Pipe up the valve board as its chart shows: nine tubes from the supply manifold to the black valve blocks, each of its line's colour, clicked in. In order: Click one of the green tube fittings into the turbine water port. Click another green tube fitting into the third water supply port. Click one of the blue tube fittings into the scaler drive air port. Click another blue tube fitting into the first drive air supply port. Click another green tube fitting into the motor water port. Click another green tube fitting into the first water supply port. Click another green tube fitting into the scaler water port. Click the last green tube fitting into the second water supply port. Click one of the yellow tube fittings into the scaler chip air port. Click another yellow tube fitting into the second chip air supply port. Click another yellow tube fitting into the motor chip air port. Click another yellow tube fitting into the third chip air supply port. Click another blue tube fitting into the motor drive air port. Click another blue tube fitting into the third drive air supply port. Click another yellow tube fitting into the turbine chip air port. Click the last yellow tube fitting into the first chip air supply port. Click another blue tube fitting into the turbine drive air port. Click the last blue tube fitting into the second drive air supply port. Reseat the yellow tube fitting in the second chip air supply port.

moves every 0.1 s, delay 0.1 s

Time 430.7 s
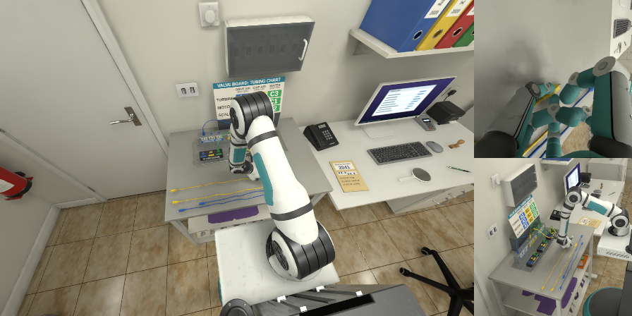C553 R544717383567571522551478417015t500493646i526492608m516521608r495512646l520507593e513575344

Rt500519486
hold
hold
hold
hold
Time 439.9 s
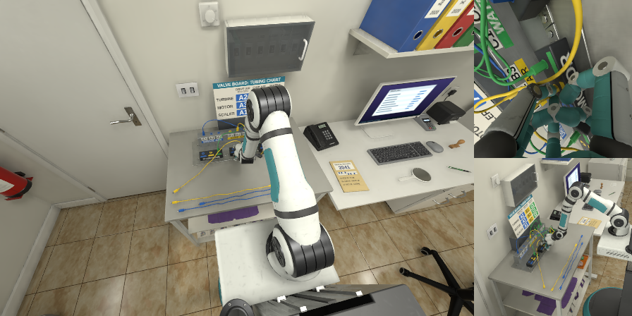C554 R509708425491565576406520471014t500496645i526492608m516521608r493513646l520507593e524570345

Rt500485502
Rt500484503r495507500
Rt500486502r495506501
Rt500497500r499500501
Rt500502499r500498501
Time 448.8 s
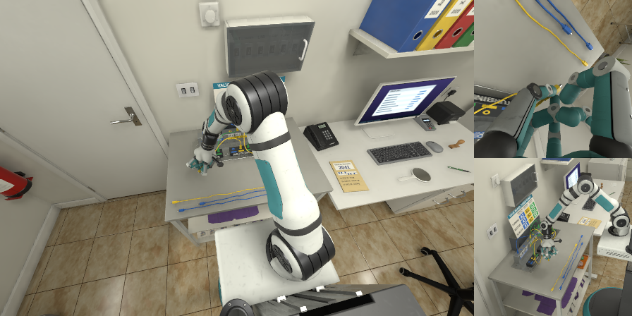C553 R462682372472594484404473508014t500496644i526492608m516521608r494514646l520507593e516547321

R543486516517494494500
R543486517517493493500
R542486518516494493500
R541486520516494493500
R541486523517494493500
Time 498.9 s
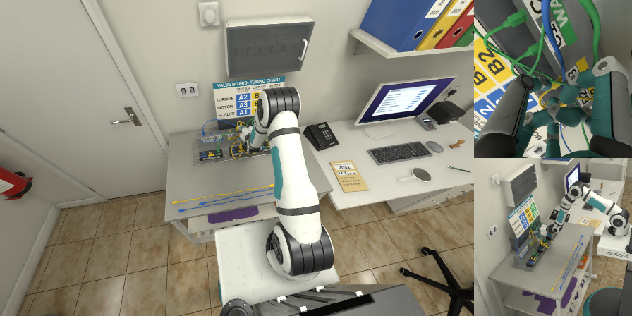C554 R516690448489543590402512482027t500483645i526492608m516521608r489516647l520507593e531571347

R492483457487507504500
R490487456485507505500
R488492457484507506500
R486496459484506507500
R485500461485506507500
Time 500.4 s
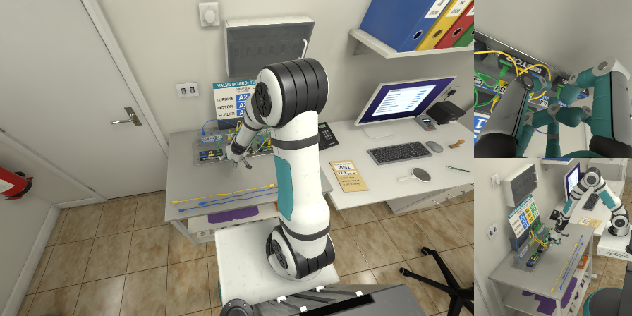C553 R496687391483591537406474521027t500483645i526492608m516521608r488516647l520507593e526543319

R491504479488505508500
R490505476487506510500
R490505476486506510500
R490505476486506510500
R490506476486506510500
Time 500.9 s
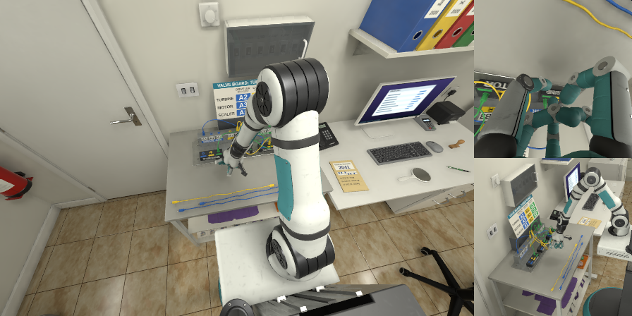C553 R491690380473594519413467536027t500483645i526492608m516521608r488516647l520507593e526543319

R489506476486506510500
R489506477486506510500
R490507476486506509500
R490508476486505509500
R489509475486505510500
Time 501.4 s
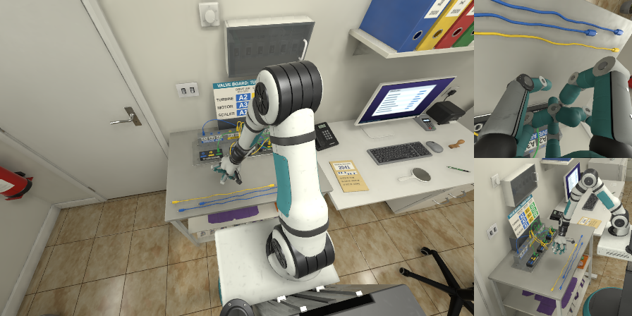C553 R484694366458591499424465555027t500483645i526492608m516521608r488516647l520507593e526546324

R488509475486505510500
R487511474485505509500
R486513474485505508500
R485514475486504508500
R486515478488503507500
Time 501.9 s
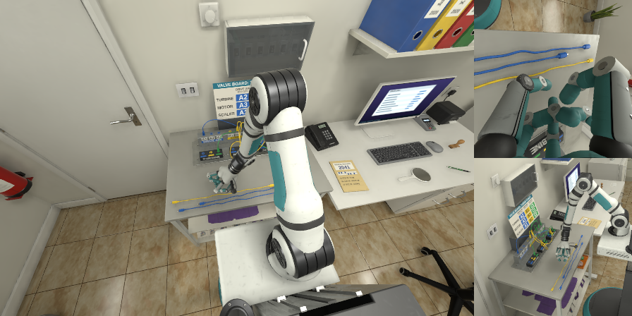C553 R475701350441578478437473573027t500483645i526492608m516521608r488516647l520507593e522557334

R488515483491502505500
R490513488495499503500
R494509493498498501500
hold
hold
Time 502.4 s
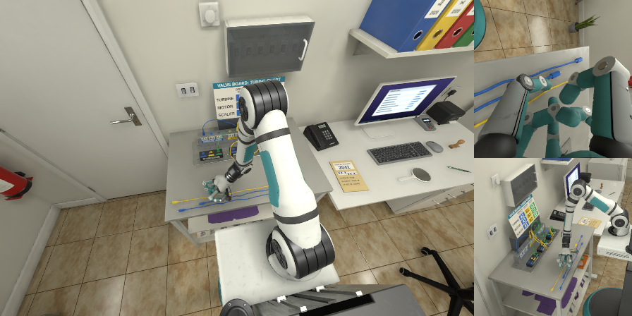C553 R470707343437571470439478576027t500483645i526492608m516521608r488516647l520507593e519564339

hold
hold
R493506495500502500500
R485513491500505500500
R483515490500505500500
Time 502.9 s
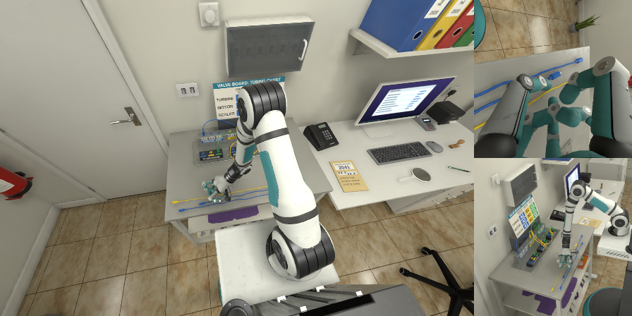C553 R468709343436571470440478577027t500483645i526492608m516521608r488516647l520507593e517565339

R485514490500505500500
R487511492
R490508495
R494505497
R497503498
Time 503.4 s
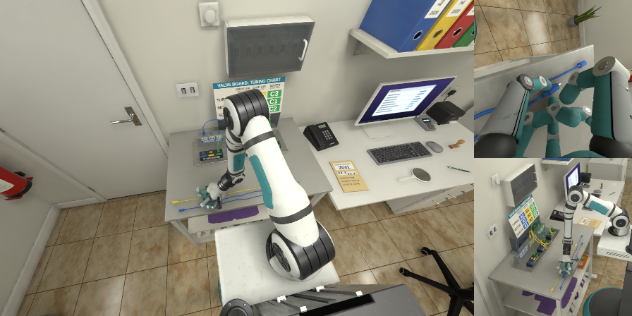C553 R459716338435571474445479581027t500483645i526492608m516521608r488516647l520507593e508571340

R499501498
hold
hold
Rt500509500r505493500
Rt500513499r508489495
Rr508488494
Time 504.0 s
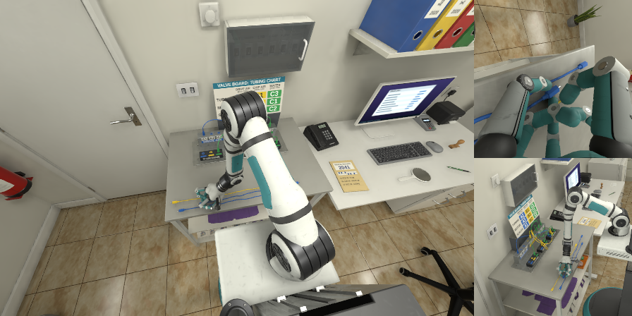C553 R459717338435571474445479581022t500487646i526492608m516521608r490514647l520507593e508572340

Rt500510497r509486491
Rt500515492r508484489
Rt500520486r507484489
Rt500520486
hold
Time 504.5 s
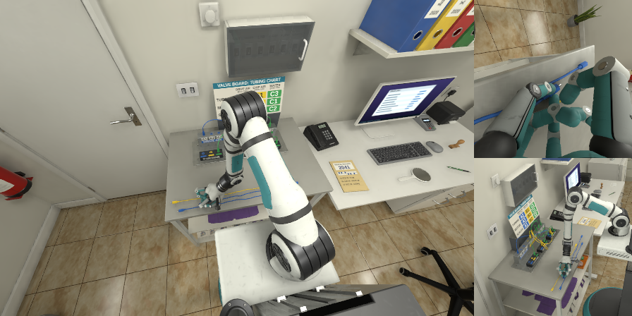C553 R459717338435571474445479581014t500495645i526492608m516521608r494513646l520507593e508572340

Rr507482488
hold
hold
R501490500502500501500
R501481502504499500500
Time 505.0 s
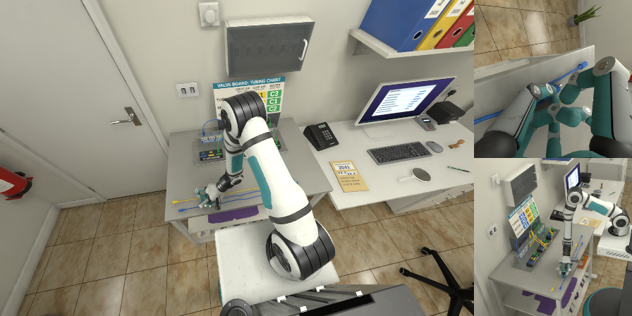C553 R459716338435571475445478580014t500496645i526492608m516521608r494514646l520507593e508570339

R504474507508497498500
R506471511513495496500
R508473517515494494500
R509478521515494493500
R510482523515495492500
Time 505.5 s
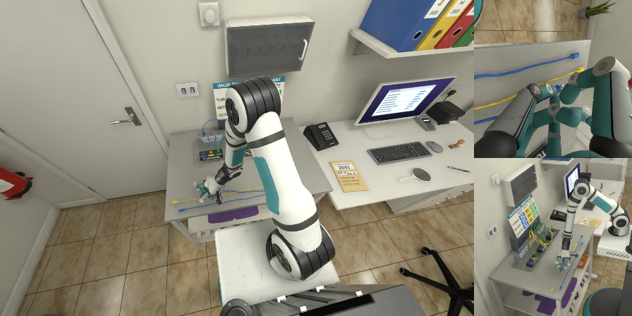C553 R462702347442581487436465568014t500497644i526492608m516521608r494514646l520507593e513555328

R511486524515495492500
R511489524515494491500
R511491524515494490500
R511492523514494490500
R511493523514494490500
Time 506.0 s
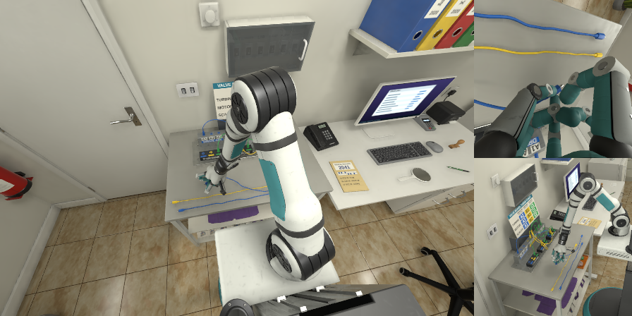C553 R468697361457590506423460550014t500497645i526492608m516521608r494514646l520507593e516548321

R511494523514494490500
R511494523514494490500
R511495523513494489500
R511496522513494489500
R511496523513493489500
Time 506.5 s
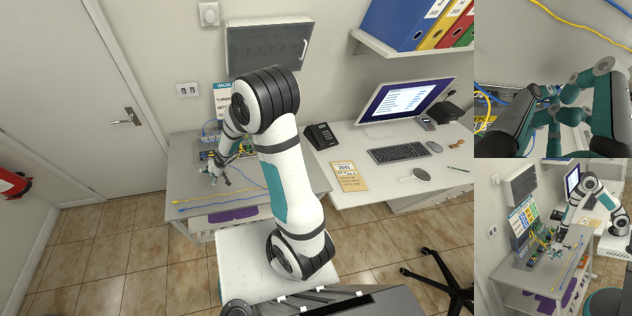C553 R473695375473593525411466530014t500497645i526492608m516521608r494514646l520507593e515546319

R511496523513493488500
R511496523512494488500
R511496524512494488500
R512496525512494488500
R512497526512494488500
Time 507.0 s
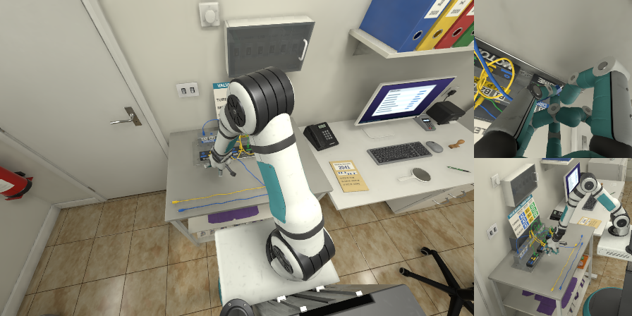C553 R480693389489589544402483511014t500497645i526492608m516521608r494514646l520507593e513548320

R513497527512494488500
R514498528512494488500
R514499530512494487500
R514501532512494487500
R515504534512495488500
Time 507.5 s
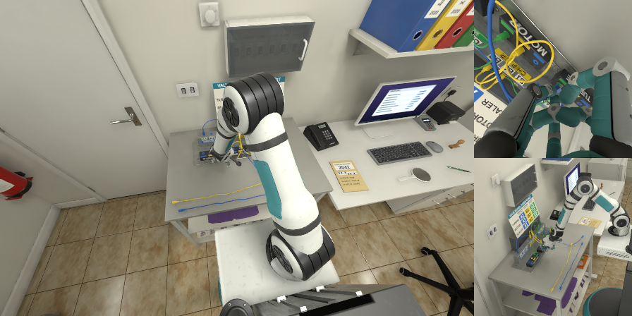C553 R487692407503578563400505498014t500497645i526492608m516521608r494514646l520507593e511554326

R515507534511496488500
R513511529509497490500
R510514523506498493500
R507514516504499496500
R504512511502500498500
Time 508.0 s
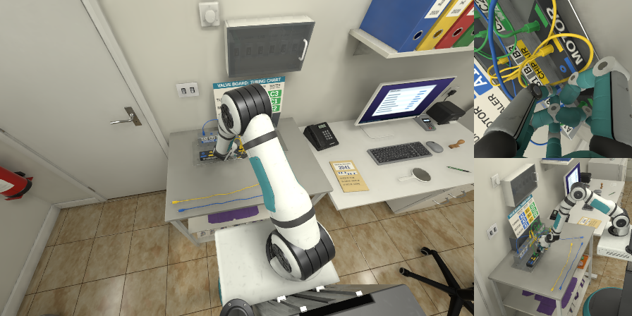C553 R492699422511567573403522494014t500497644i526492608m516521608r494514646l520507593e508566336

R503507505
hold
hold
hold
R503501498505500499500
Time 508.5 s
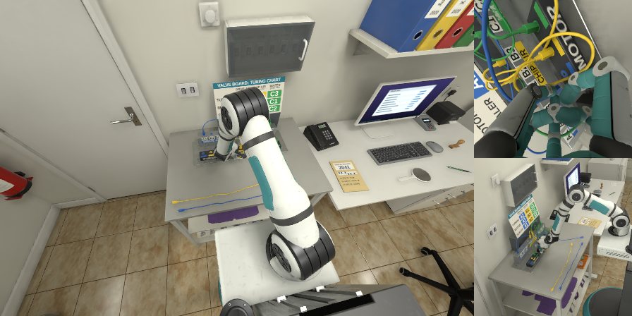C553 R493701423511567574403522495014t500497644i526492608m516521608r494514646l520507593e508568337

R505503497510500498500
R505505497511500499500
R505504497511500499500
R504505497507500499500
R502505498
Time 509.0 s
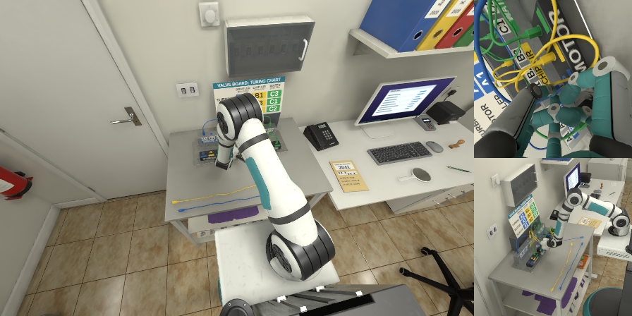C553 R495703423513553584403525499014t500497644i526492608m516521608r494514646l520507593e505574340

R504503499
R506500499
R506499499
R504499499
R502501499
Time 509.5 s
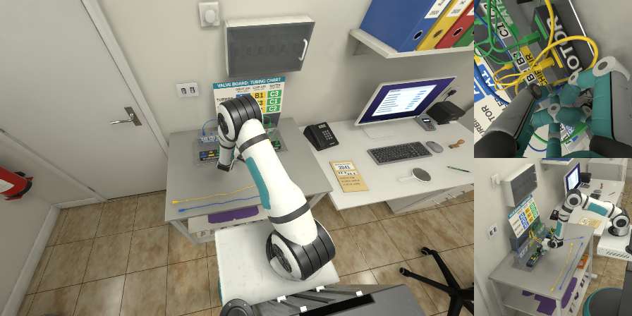C553 R496704422513553584403525499014t500497644i526492608m516521608r494514646l520507593e505575340

R501503499
hold
R502501499
hold
hold
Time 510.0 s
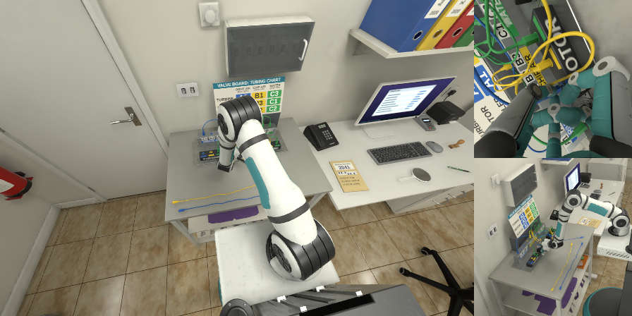C553 R497705423513553584403525499014t500497644i526492608m516521608r494514646l520507593e505576341

hold
R500502499500504500500
R499504498500508499500
R498506498499510498500
R498507499499509497500
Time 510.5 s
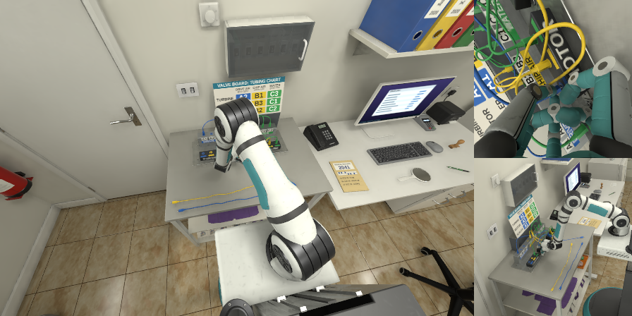C553 R496706422520552583404526507014t500496645i526492608m516521608r494513646l520507593e503577341

R500507499499501497500
R503506499498491498500
R505505499498487499500t500500499
R505505499499486499500t500503496
R504505499499486499500t500502496
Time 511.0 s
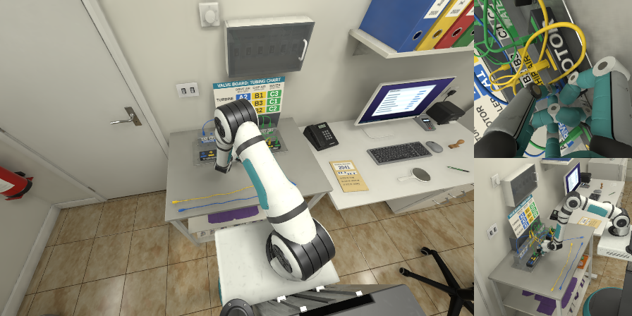C553 R496707423513552585405530496016t500493646i526492608m516521608r490509645l520507593e504578342

R504504499499488499500t500506494
R503504499499498499500t500512491
R500504500499508499500t500519486
R498504499499513500500
R499504499499513500500
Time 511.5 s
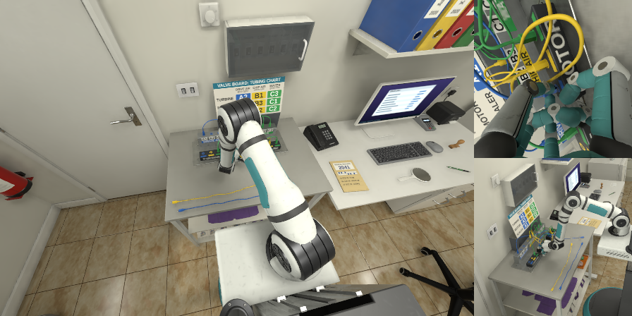C553 R496708423513552585405532495016t500491645i526492608m516521608r489507644l520507593e505579343

R500504498499508499500t500511496
Rt500517493
Rt500519491
Rt500524485
R501503500499501501500t500524482
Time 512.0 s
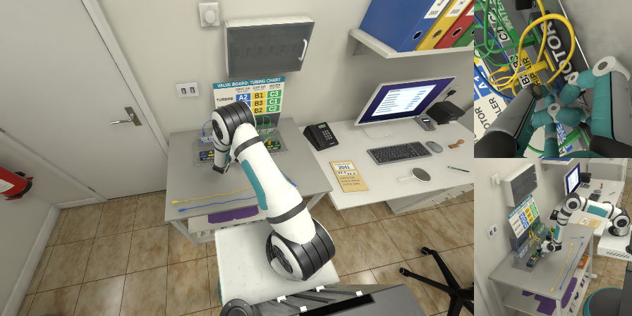C553 R496708422521551583406533504015t500494647i526492608m516521608r488508645l520507593e501580341

R499503500499506501500t500520486
R498504500499509500500
R500504500499501500500
R502504500499491500500
R503504500498487500500
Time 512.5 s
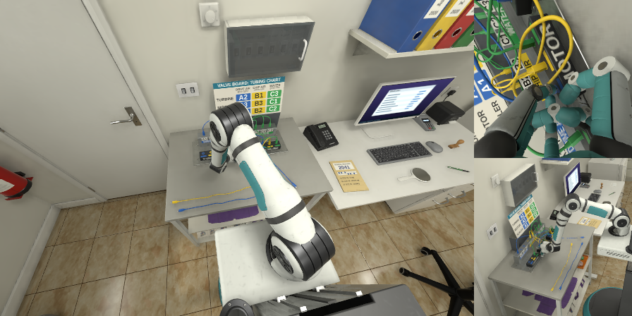C553 R496708423523551583406533506015t500495647i526492608m516521608r488509645l520507593e501580341

R504503500498486501500
R503503500499485501500
R503504500499487500500
R501504499499497500500
R498503499499508501500
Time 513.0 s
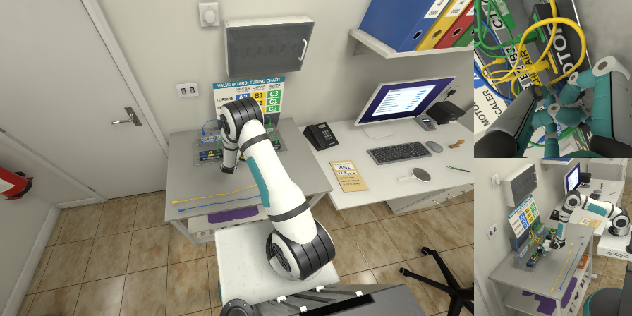C553 R496708423507552585406532488015t500495647i526492608m516521608r488509645l520507593e506578343

R497503500499513500500
R497503500499513500500
hold
R500504499499502500500
hold
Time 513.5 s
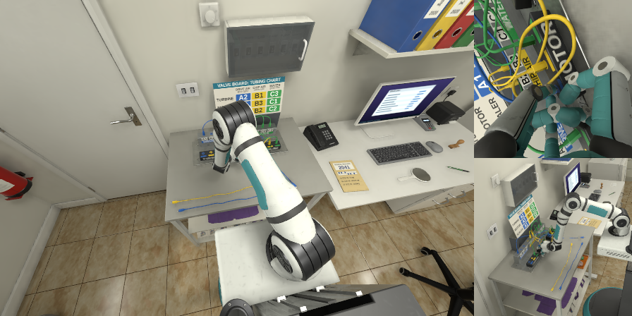C553 R496708423521552583405532504015t500495647i526492608m516521608r488510645l520507593e501580341

hold
R501501499499500502500
R501499499500500503500
hold
hold
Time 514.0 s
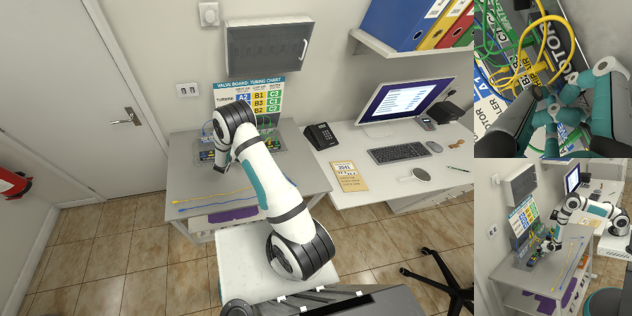C553 R496708422520552583405530504015t500496646i526492608m516521608r489510646l520507593e502579341

hold
Rt500479507r495507500
Rt500483504
Rt500484503r496508500
R501499500500500501500t500483501r497506501
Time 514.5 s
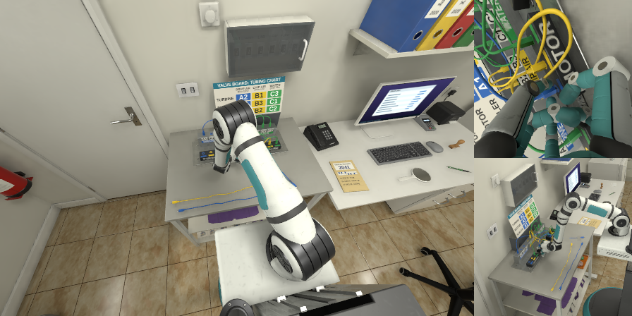C553 R496708422520552583405530504027t500482650i526492608m516521608r486514645l520507593e502579341

Rt500496499r501501501
Rt500503497r503499501
Rt500509495
Rt500507496
hold
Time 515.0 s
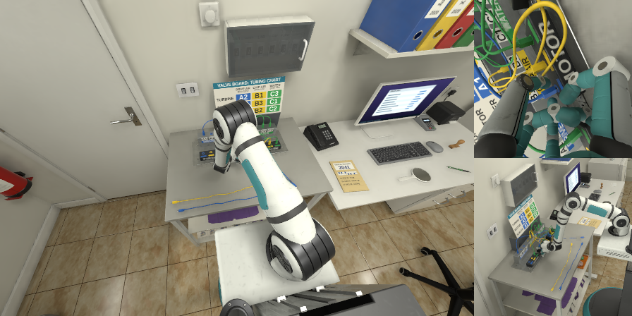C553 R496708422520552583405529504028t500482646i526492608m516521608r487517646l520507593e502579341

hold
hold
R502497500499501506500
R503494500498503512500
R504493500498503514500
R504494500499503513500
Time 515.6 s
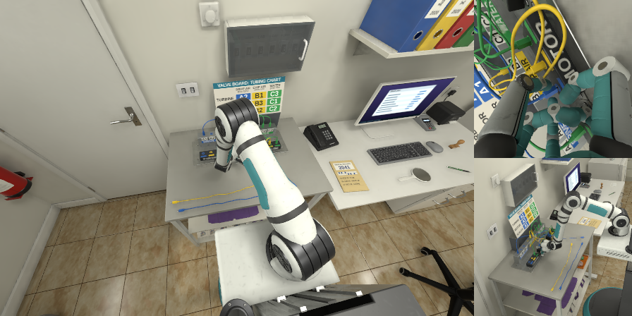C553 R496707422517555582402521506027t500483645i526492608m516521608r488516646l520507593e504577341

R502496500499502508500
hold
hold
hold
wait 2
R502500500
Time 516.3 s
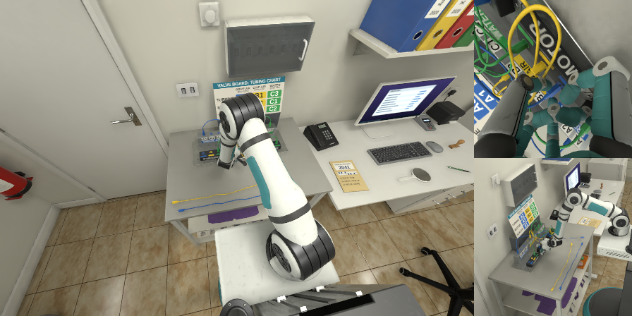C553 R497706422512558580401509508027t500483645i526492608m516521608r488516646l520507593e507574340

hold
hold
hold
Rt500513499r507491497
Rr508490496
Rr508490496
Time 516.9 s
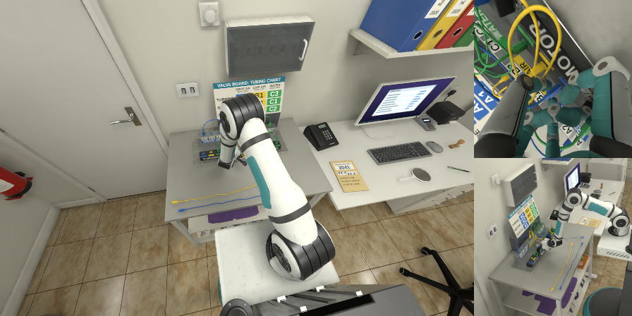C553 R497706423512558580401509508024t500486645i526492608m516521608r488515646l520507593e507574341

Rt500507498r508489494
Rt500513492r508488493
Rt500516488
Rt500516489
Rt500515489r507488493
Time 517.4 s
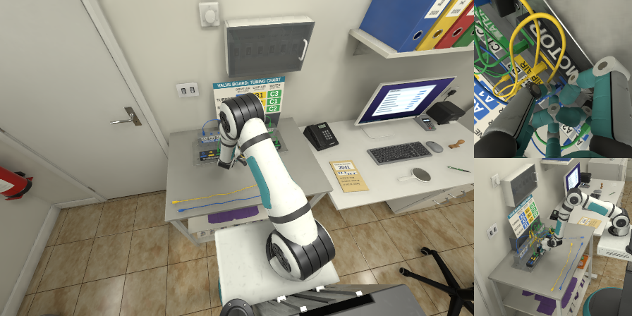C553 R497706423512558580401509508015t500495645i526492608m516521608r493513646l520507593e507574341

Rt500515488
hold
hold
R501498499
R501495499501500500500
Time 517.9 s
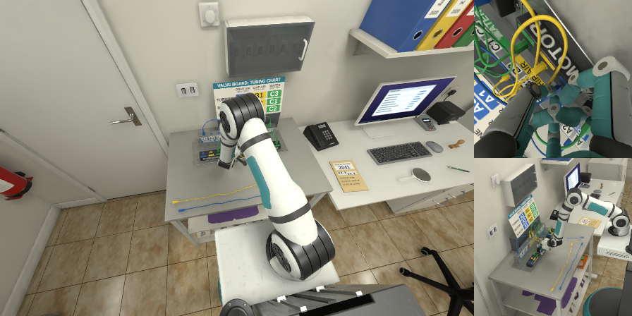C553 R497706423512558580401509508015t500496644i526492608m516521608r493514647l520507593e507574341

R500492499
R499490500
R493491501
R488492502
R491495501
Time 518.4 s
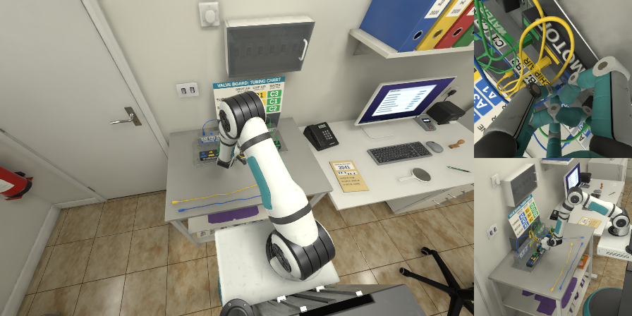C553 R495702423512557581401509508015t500497643i526492608m516521608r494516647l520507593e506572339

hold
hold
hold
R508501498502499498500
R513502496505498496500
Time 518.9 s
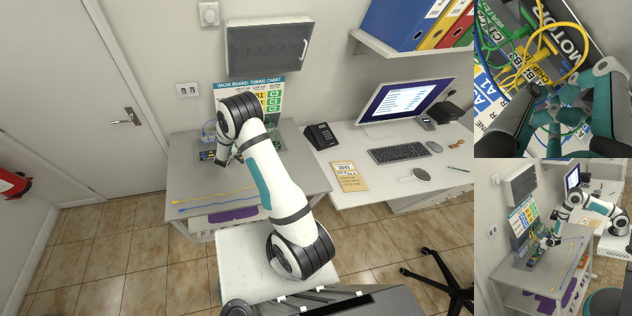C553 R493701423512558581401509508015t500497643i526492608m516521608r494516647l520507593e505571338

R511503497
R507503498
R504503499
R502503499
R501504500
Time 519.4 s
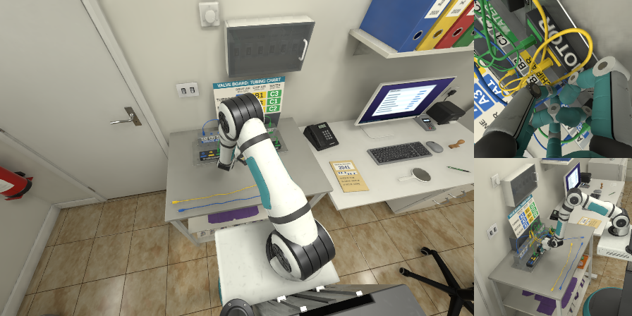C553 R497703422512553584401512507015t500497643i526492608m516521608r494516647l520507593e506574340

R501504499
R501502499
hold
hold
R500502499500504499500
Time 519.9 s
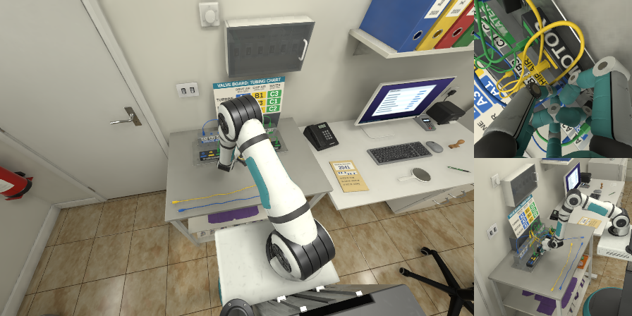C553 R497705423513553584401512507015t500497643i526492608m516521608r494516647l520507593e505575341

R499504499500509498500
R498506499499511498500
R498507499498509497500
R500506499498500497500
R503506499499491498500
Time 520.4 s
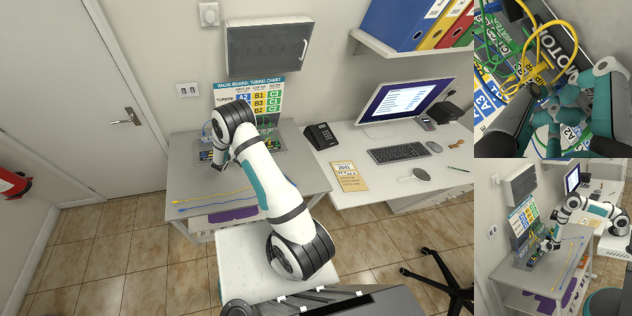C553 R496706423526553581403516520015t500497643i526492608m516521608r493515647l520507593e501579340

R505506499499487499500
R504506498499486499500
R504505498499486499500
R504505499498488499500
R502505499498498499500
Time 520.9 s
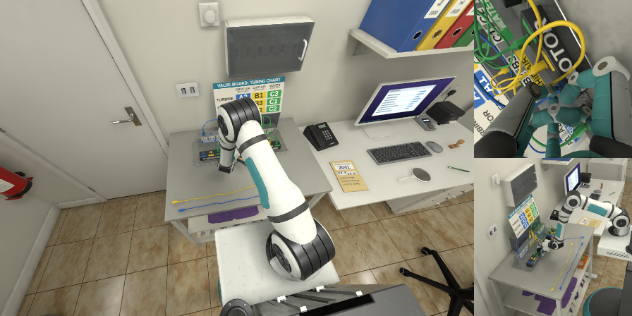C553 R496707423507552585402519497016t500497643i526492608m516521608r490515648l520507593e507577343

R499503499499508500500
R497503498499512499500
R498504499499512499500
R499504499499508500500
hold
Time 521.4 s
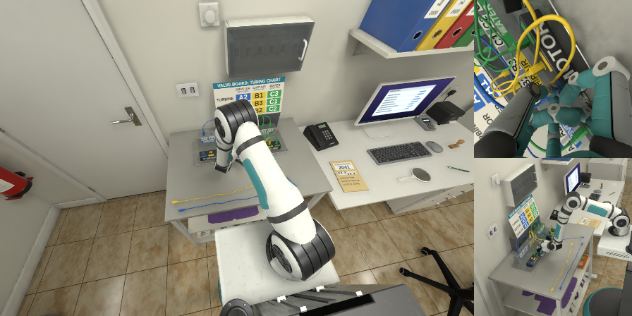C553 R496708423520552583403520511015t500496643i526492608m516521608r492515647l520507593e502580341

hold
R500503499499506500500
R499503499499510500500
R500503499499502500500
R503503499499492500500
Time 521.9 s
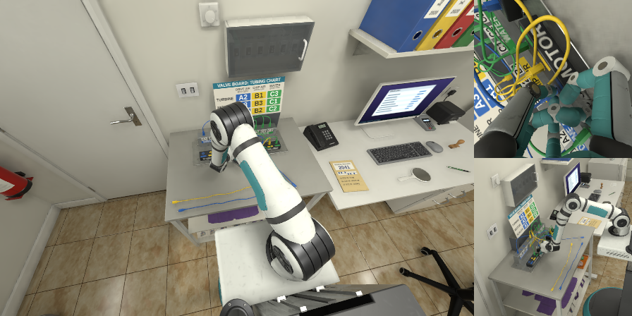C553 R495708423527553581404520520015t500496643i526492608m516521608r492515647l520507593e500580341

R505503499499487500500
R505503499499486500500
R504502499499486500500
R504502498499488500500
R502502499499497500500
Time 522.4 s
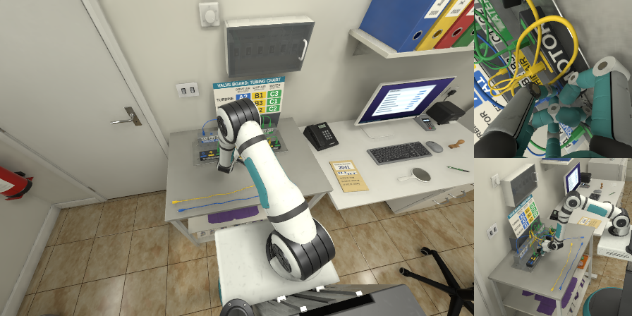C553 R496708423508553585402520497016t500496643i526492608m516521608r491514647l520507593e506578343

R499502499499508500500
R498502499500513500500
R498503498500512500500
R500503498499508500500
hold
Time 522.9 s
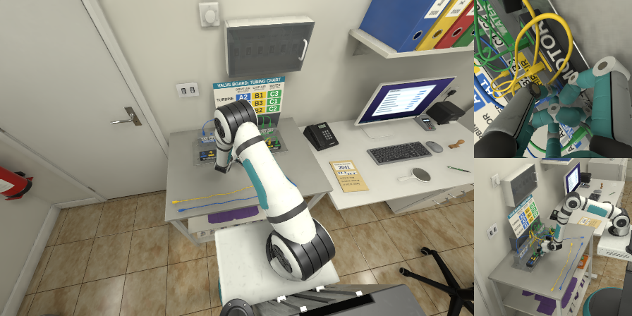C553 R496708423520552583403520511015t500496643i526492608m516521608r492515647l520507593e502580341

hold
R502500499499500502500
R502498499500500503500
R502498499500500502500
hold
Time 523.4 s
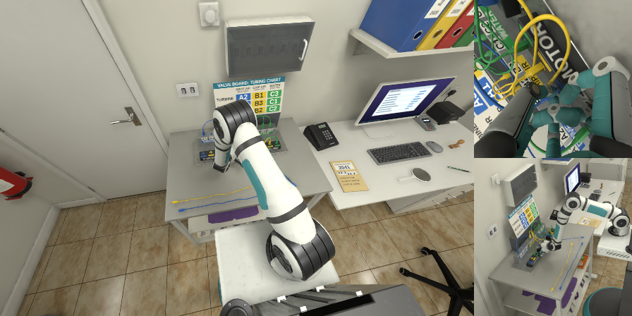C553 R496708422520553582402518512015t500497643i526492608m516521608r492515647l520507593e502579341

hold
hold
R501500499t500487500r498503500
Rr497505500
Rt500486501r496506500
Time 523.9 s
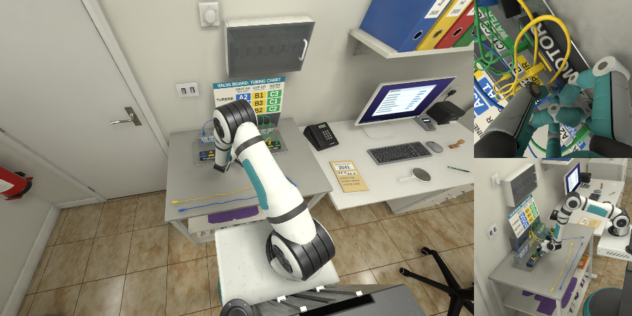C553 R496708422520553582402518512018t500493642i526492608m516521608r492515647l520507593e502579341

Rt500488502r497504501
Rt500496502r498499500
Rt500500502r499497500
Rt500503502
hold
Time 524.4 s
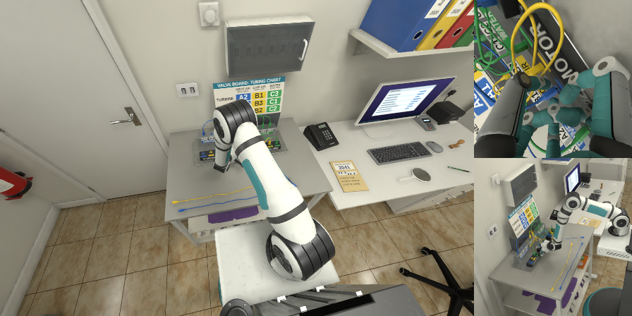C553 R496708422520553582402518512029t500481645i526492608m516521608r488518647l520507593e502579341

hold
Rt500498500
hold
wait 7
R502495501498498501500
R504490502496495501500
